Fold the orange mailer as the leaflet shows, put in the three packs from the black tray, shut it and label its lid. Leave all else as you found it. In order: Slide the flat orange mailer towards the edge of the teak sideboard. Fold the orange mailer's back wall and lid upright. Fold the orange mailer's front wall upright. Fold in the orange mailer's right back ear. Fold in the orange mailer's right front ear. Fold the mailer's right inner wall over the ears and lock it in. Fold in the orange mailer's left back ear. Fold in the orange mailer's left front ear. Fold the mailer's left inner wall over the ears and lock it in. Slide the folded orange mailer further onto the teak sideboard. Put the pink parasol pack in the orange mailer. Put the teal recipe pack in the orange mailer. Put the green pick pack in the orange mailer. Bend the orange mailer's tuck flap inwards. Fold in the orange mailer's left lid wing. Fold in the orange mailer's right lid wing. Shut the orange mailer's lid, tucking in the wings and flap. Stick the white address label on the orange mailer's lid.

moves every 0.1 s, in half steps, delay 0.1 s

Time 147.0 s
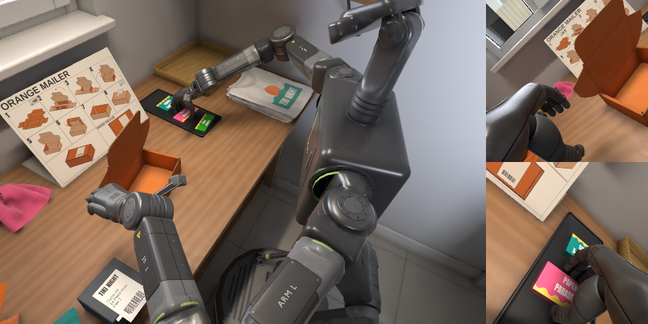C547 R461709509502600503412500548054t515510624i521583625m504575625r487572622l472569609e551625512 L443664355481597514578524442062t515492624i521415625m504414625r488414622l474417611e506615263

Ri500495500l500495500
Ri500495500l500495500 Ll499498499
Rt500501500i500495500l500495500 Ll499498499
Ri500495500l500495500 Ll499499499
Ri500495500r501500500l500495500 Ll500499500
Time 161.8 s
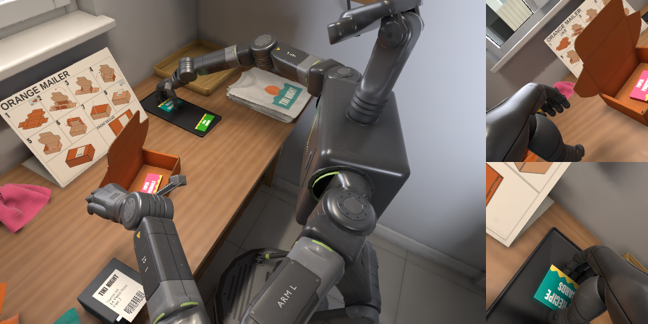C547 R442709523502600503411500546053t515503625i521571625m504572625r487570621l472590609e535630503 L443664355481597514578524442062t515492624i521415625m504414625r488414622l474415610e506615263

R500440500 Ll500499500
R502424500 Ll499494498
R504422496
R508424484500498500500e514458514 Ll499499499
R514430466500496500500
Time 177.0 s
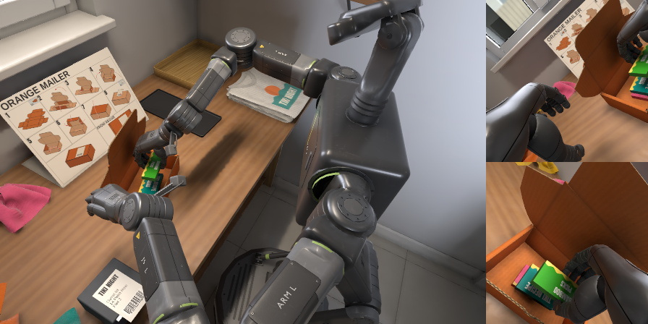C547 R449688414500600504400500504037t515519624i521571625m504570625r487569621l472567609e511618479 L443664355481597514578524442062t515492624i521415625m504414625r488414622l474418611e506614263

R488556502 Ll499499499
R494546504
R498532502 Ll500499500
R502518500 Ll499494498
hold
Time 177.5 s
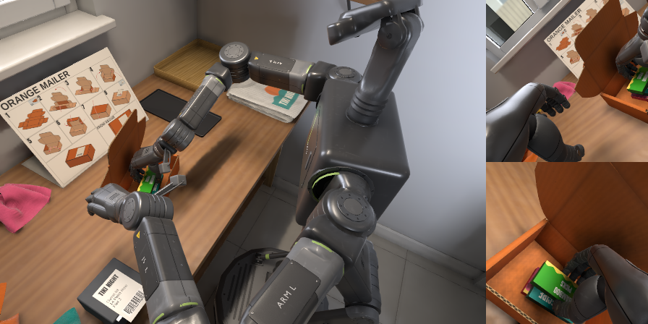C547 R445701411501600504400500503037t515519624i521571625m504570625r487569621l472567609e509627474 L443664355480597514578524442062t515492624i521415625m504414625r488414622l474418611e506614264

R502500502t501514497
Ll500499500
hold
hold
Ll499498499
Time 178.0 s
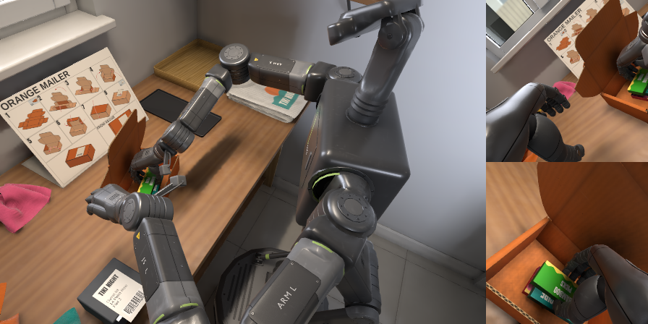C547 R445702411500600504400500503037t515519624i521571625m504570625r487569621l472567609e509628474 L443664355481597514578524442062t515492624i521415625m504414625r488414622l474415610e506614263

Ll499498499
R502498504 Ll499499499
Ll500499500
Ll500499500
hold
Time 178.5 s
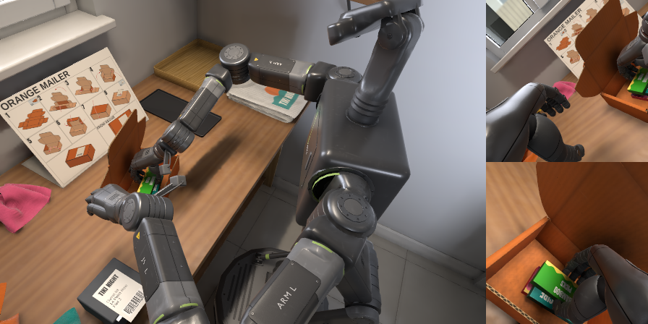C547 R445702412500600504400500503037t515519624i521571625m504570625r487569621l472567609e510628474 L443664355481597514578524442062t515492624i521415625m504414625r488414622l474416611e506614263

Ll499498499
Rt501510499i499494499m500498500 L502494508l499498499
R502496502t500503500i500498500m500499500r500499500e498492498 L506470540498494494500l499499499
R502492502t500499500i500501500m500501500r500501500l500501500 L509444576494488490500l500499500
R502488502t500499500m500501500r500502500l500502500 L511426602492484488500l500499500
R502484502t500499500i500502500m500502500r500503500l500503500 L511426604492484488500l499494498
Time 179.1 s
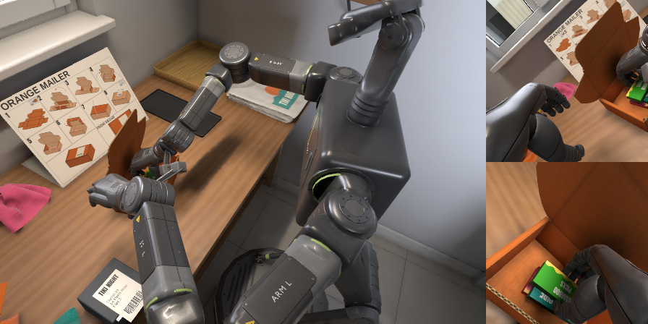C547 R445701411500600504400500503039t515517624i521572626m504571625r487569622l472567609e509626474 L444659362484598512581521445062t515492624i521415625m504414625r488414622l474417611e500611269

R502470502t500498500i500502500m500503500r500503500l500503500 L511426600492484486500e437438603
R502458500500500504500t500495500i500507500m500507500r500507500l500507500 L509428598492484486500l500499499
R502460498500498520500t500491500i500511500m500512500r500513500l500517500 L503434598492484488500
R502472500498496536500t500487500i500515500m500515500r500516500l500517500 L493448596494486490500l500499500
R500480502499494546500t500484500i500517500m500519500r500518500l501516498 L475474584496490494500l498494498
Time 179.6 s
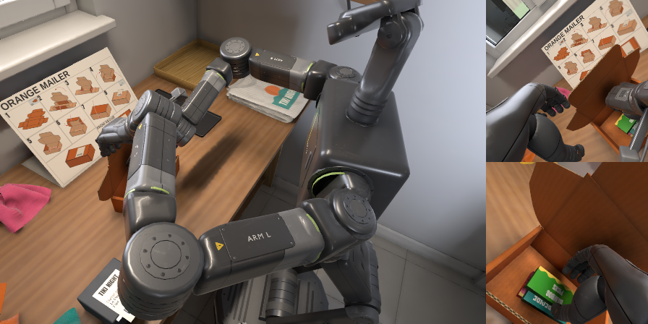C547 R445694412495600504400495503053t515512625i521580626m504579625r487579622l472578610e510623476 L446642387494600504590507456062t515492624i521415625m504414625r488414622l474418611e484597296

R498482500497494550500t500485500i500515500m501522499r500514500l501512496e518530524 L459502571
R498484498497494550500t500492500r500510500l500510496e518536520 L459528547l499499499
R496484498497494552500m501510499e518542516 L470540528
R496484498499494550500m500504499 L488544510l500499500
R498484496499492552500m500501500l500502499 L500544502l499494498
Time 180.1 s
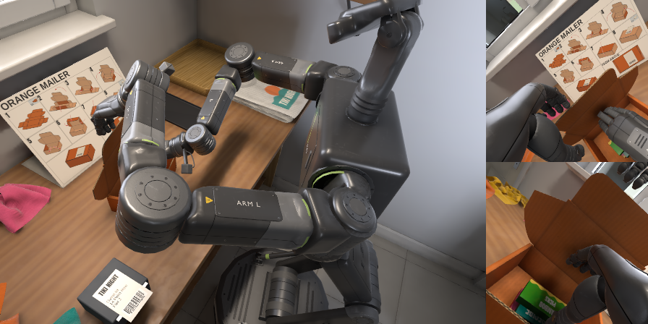C547 R443690412455589500411455499094t515493625i521600626m505605625r487600622l472598606e515631481 L438643403497600501592503460062t515492624i521415625m504414625r488414622l474418611e479597314

R496484498499492552500m499497501 L504530496
R496490500497494550500m499495501e514548498 Li500498501l499499499
R496498500497496550500e510548490 L500522498e500502502
R502506498497496550500m500497500 Ll500499500
R506514498499498542500 Ll499494498
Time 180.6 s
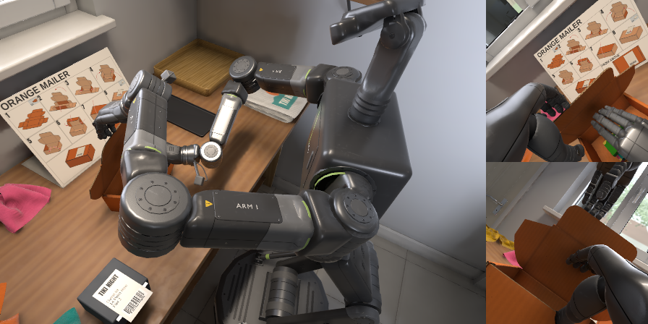C547 R441685411421561495439421496092t515494625i521600626m504602625r487600622l472600605e519643482 L438646404495600503591506460062t515492624i521415625m504414625r488414622l474418611e479599314

R506516500498500530500t500499499 Li501498501
R500520500500500516500 Li501497501l499499499
R494520502500500506500
Li501497501l500499500
Rt499498500 Li501497501l499494498
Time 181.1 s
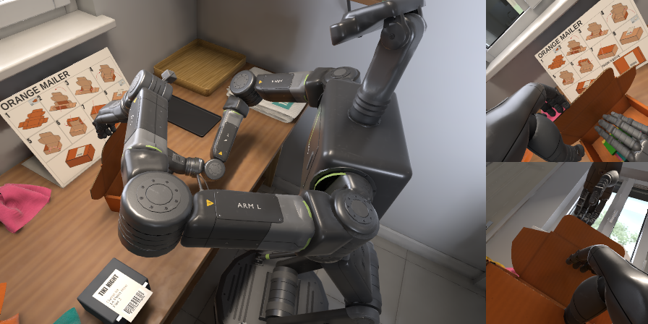C547 R442688410409541493459409497091t516494624i521600626m504600625r487600622l472600605e520653478 L438646404494600504591507460062t515492624i521415625m504414625r488414622l474418611e479599314

hold
Ll499499499
hold
Ll500499500
Lm499501500l499494498
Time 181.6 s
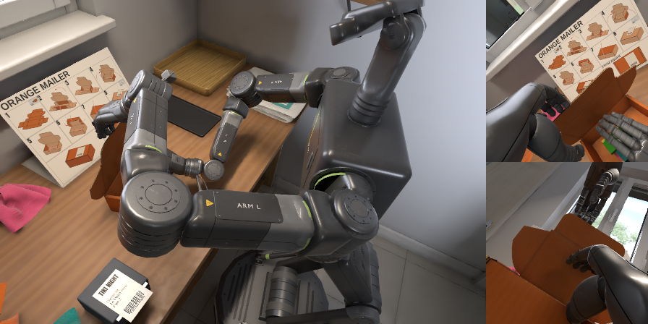C547 R441689410409541494459409497091t516494625i521600626m504600625r487600622l472600605e520653478 L438646404494600504591507460063t515492624i521414626m504414625r488414622l474418611e479599314

R496506504t498498499 L508524496
R496508504e496498496 L520528492l499499499
R496510504 L528530490m500502500
R496506504 L530530490496500494500i501499500l500499500
R496504504 L528532490496500496500l499494498
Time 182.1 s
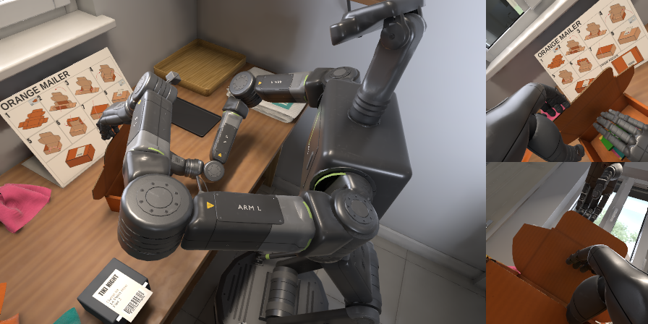C547 R441690410409541494459409497091t516494624i521600626m504600625r487600622l472600605e520653477 L441646403493600504591508460063t515492624i521414626m504414625r488414622l474418611e479599313

Rt497497499 L526532490496500498500
L530534490498500502500i499498501l500499499
L534538490500500504500m500499500
L534544488500498504500i499497501l500499500
L532550488500498504500l498494498e498518492
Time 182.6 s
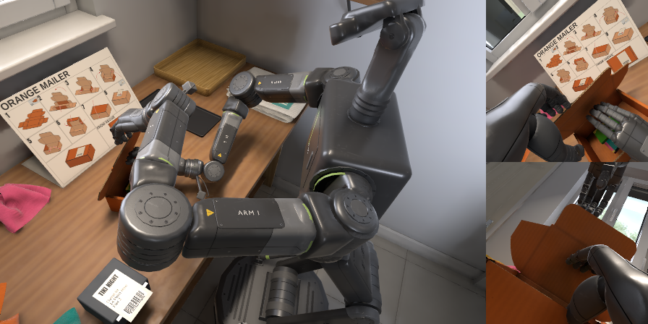C547 R441690411409541494459409497091t515494624i521600626m504600625r487600622l472600605e520653477 L449650402488599506590513459061t515492624i522416626m504415625r488414622l474418611e480600309

Rt497496499 L528554490500498506500i499495500e498516496
Rt499498500 L522552492502498508500l499499499e496524496
Rt501499500 L522546494504500512500e496528500
Rt502498500r500503499 L518546494506500518500i499504500l500499500e494538496
Rt503498499i500501499m500503500r500505499 L514548496506500516500i499505500l499494498e496542498
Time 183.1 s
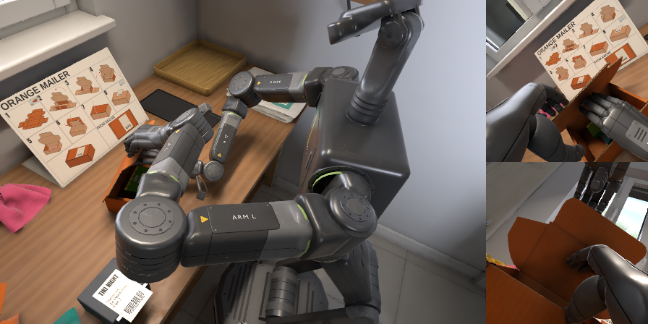C547 R441691411409541494459409497089t512494625i521599626m504597625r488597622l472600605e520653477 L455660400479597510589523461066t515492624i521409626m504413625r488414622l474418611e479605307

Rm500504500r500506499 L506546496506500512500i500506500e496536498
Rt503497499i500502499m499505500r499507499 L498542498504500508500m501503501l499499499e498532500
Rt503494499m499506500r499508498 L494536498502500508500i500504500
Rm499506499r499508498 L494520498502500506500l500499500
Rt503495499m500506499r499508498 Li500501500l499494498
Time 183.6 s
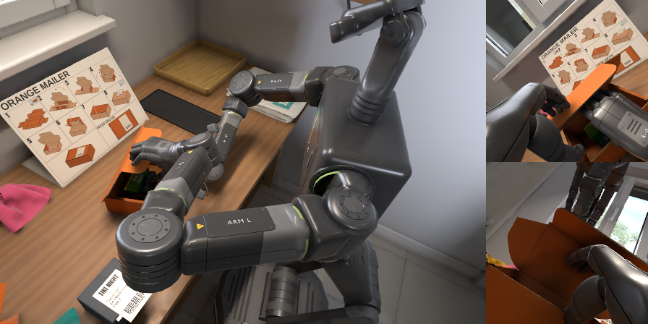C547 R441690411409542493458409497089t514495624i521600625m504598626r488598622l472600605e520652477 L455668400466593515585537462063t515492624i521415625m504414625r488414622l474418611e478613307

L500508498i500499500
Ll499499499
Lm500503500
L502504498l500499500
Rt504495498 Ll499494498
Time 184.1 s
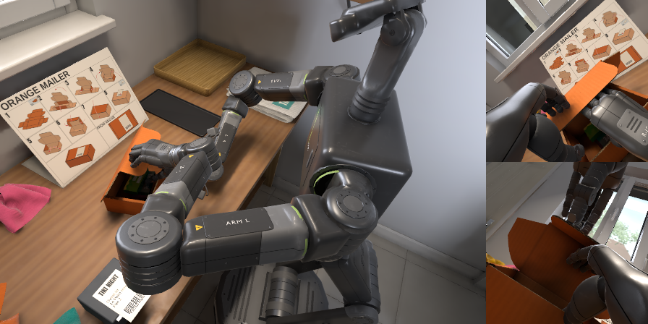C547 R441690411409542493458409497091t514494625i521600625m504601625r487600621l472600605e520652477 L454670400465592515584538462063t515492624i521415625m504413625r488414622l474418611e478615307

R502498498r500506499 L508500502498496496500
R500498500t503494498 L520492508498490490500m500504501l499499499
R500496502500500500500r500506500 L520478512496488484500
R502496502t501493499 L500458510492492482500m500505500l500499500
R506496500t500494499m499500500 L476444504492498480500l499494498
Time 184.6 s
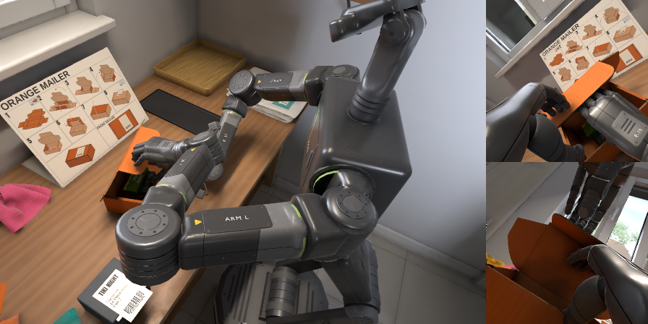C547 R440690411410542493458409497093t517494624i521600625m504603625r488602621l472600605e520651478 L457668401469594512588534467063t515492624i521415625m504413626r488414622l474418611e477613311

R510496496m500497500 L464438500494502480500e508448492
R516498492t499499499r500498500 L462442498494504482500e508454492
R524498490t499500500r500495500 L466448498494504484500l500499500
R530498488t499500500 L474456496496504486500m500499500
R532500486t499501500 L486472494496504490500m500497500
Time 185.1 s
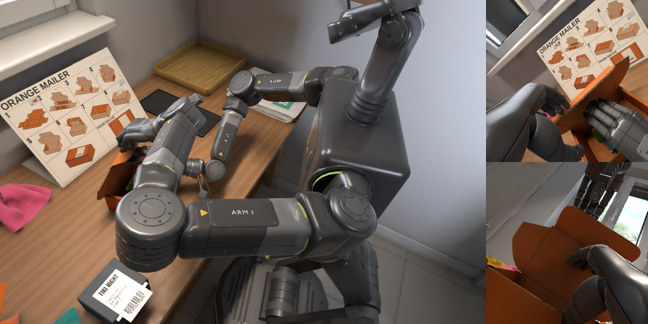C547 R442690411410542493458409497096t517490623i521600625m504601625r488604621l472600605e521652478 L450656402483598506592518464061t515492624i521415625m504417625r488414622l474415610e479603311

R532498486t500501500e502504494 L500482494498506496500l499498499
R530498486t500501500 L514492492500506500500l499498499
R526498488 L522496490500504500500l499499499
R522500490 L522502492500504500500l500499500
R514498494 L514498496l500499500
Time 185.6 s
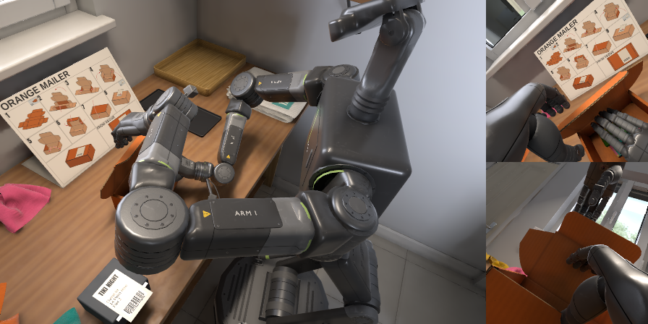C547 R450690407410542493458409497092t515493624i521600625m504601625r488601621l472600605e522654478 L449651400489599505591512460062t515492624i521415625m504415625r488414622l474416611e480601308

R508498496
Ll499498499
hold
R502498500
Ll500499500
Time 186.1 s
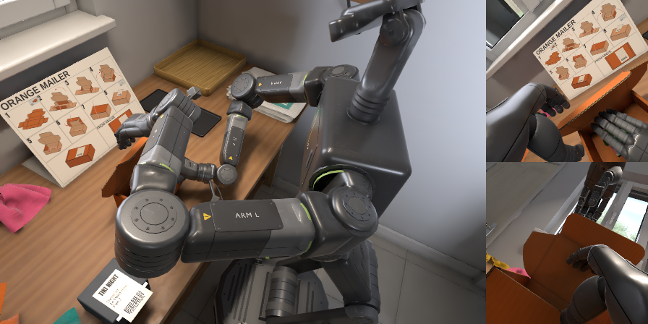C547 R452690406410542493458409497092t515493624i521600625m504601625r488601621l472600605e522654478 L451651400489599505590512459062t515492624i521415625m504415625r488414622l474416611e480601307

Ll500499500
Ll499495498
R502498498
Ll500499499
hold
Ll500499500
L502498500l498494498
hold
R498498502500506492500 L508500500500508500500
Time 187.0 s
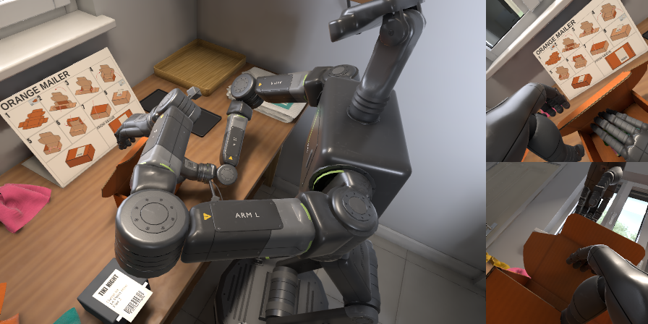C547 R452690406410542493458409497092t515493624i521600625m504601625r488601621l472600605e522654478 L451651400489599505590512459062t515492624i521415625m504415625r488414622l474416611e480601307

R492498504500514484500 L516502500500516502500l500499500
R488496504500518478500t500500501 L520502498502520502500
R488496502500518478500e488492488 L520502500502520502500
R490498504500516482500 L512502498l499498499
R490504504500512486500 L508500500500506502500l499498499
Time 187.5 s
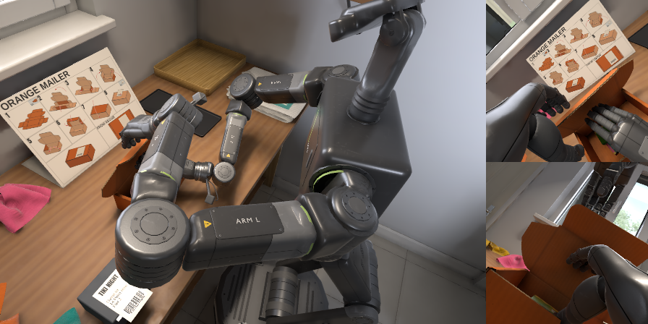C547 R449690407416554502446416502093t515493624i521600625m504601625r488601621l472600605e521654476 L454652400489599507585513448062t515492624i521415625m504415625r488414622l473415610e480602304

R492510506500506490500 Ll499499499
R494512504 Ll500499500
R498512504 Ll500499500
R498514502
R498512502t500497499 Ll499498499
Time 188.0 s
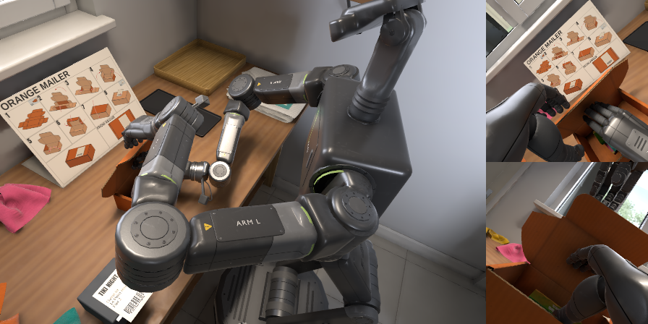C547 R448692408420560507440420505089t515496625i521600625m504601625r488601621l472600605e520654475 L455652400488599508583514446062t515492624i521415625m504415625r488414622l474416611e481602303

Rt500494498
R500508502t500492497
Rt500490497 Ll500499500
Rt499488497 Ll500499500
Rt499487497 Ll499495498
